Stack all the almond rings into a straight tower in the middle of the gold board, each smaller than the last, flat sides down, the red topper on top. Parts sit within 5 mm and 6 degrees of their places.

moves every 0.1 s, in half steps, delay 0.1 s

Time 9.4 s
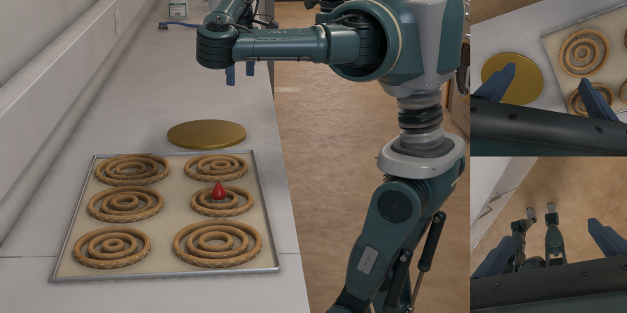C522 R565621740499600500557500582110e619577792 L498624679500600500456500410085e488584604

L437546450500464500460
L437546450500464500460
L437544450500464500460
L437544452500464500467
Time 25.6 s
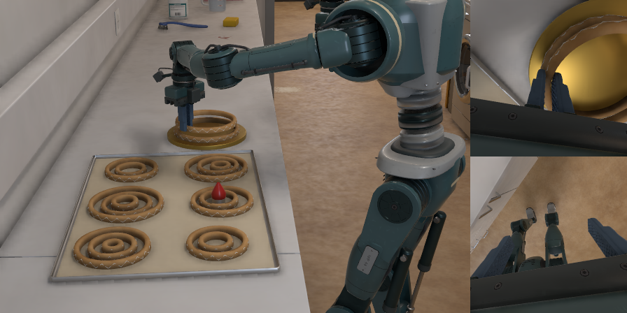C522 R565621740499600500557500582110e619577792 L463665708500600500567500574011e490602638

L500508500
L500508500
L500508500
L500510500
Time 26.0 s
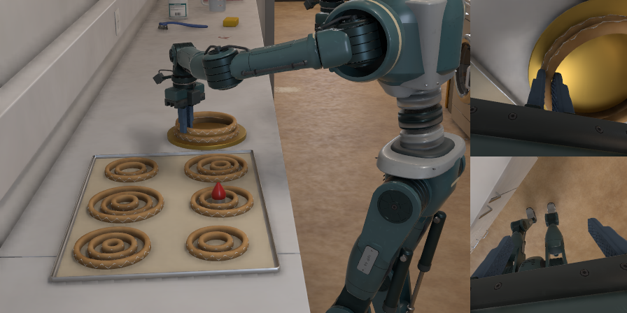C522 R565621740499600500557500582110e619577792 L463666708500600500567500574011e490603639

L500508500
hold
hold
hold
L500500500500500500509
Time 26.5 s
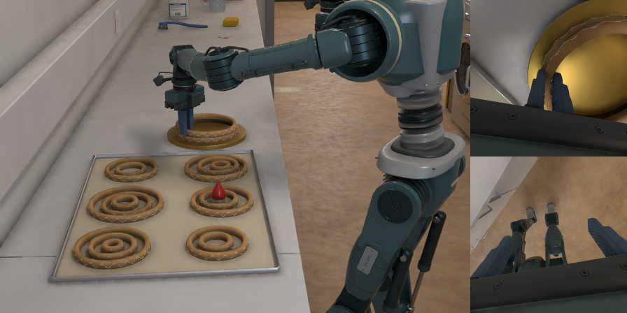C522 R565621740499600500557500582110e619577792 L463667708500600500567500574011e490603639

hold
hold
hold
L500492500
L500478500
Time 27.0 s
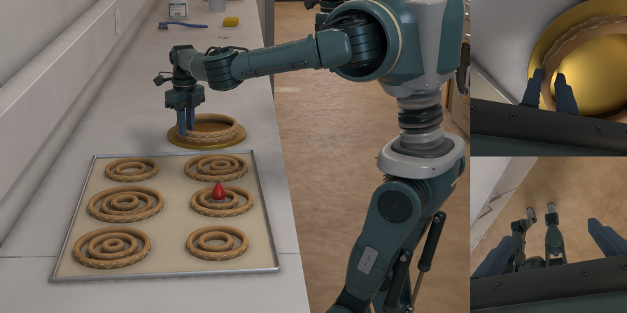C522 R565621740499600500557500582110e619577792 L463667708500600500568500574020e490603639

L496464486500498500500
L493458462500496500500
L486466436500496500500
L480478415500494500500
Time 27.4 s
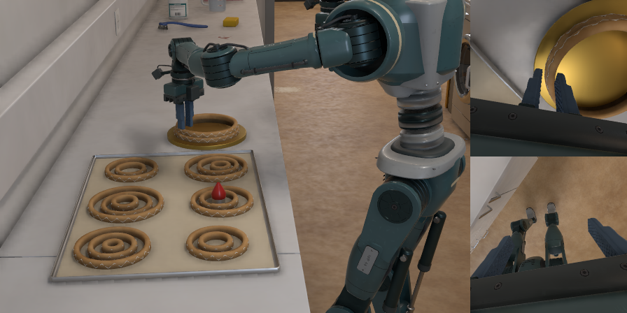C522 R565621740499600500557500582110e619577792 L462660703500600500566500575020e488600631

L479488401500494500500
L481496397500494500500
L481502399498494498500
L479506401498494498500
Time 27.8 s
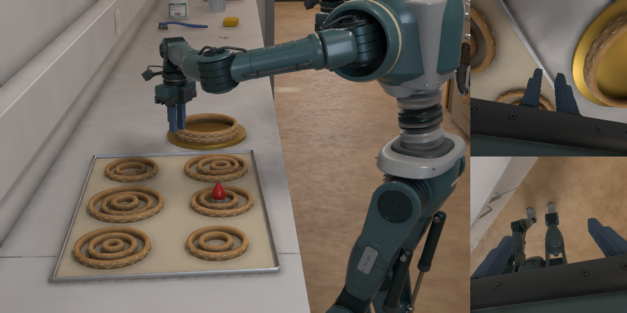C522 R565621740499600500557500582110e619577792 L457658682499600500563500578020e488598611

L479508401500494500500
L479508401500494500500
L479510399500494500500
L479512399500494500500
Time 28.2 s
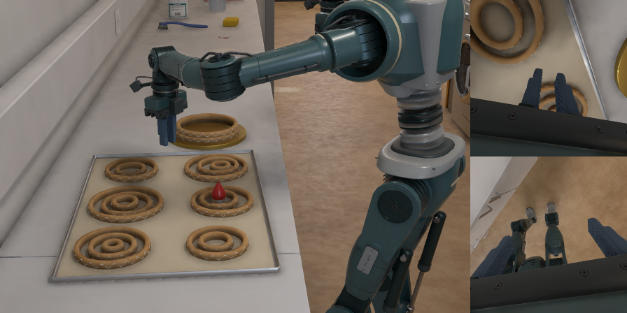C522 R565621740499600500557500582110e619577792 L453659661500600500559500581020e492597595

L479514399500494500500
L481516399500494500500
L479518401500492500500
L480522403498492500500
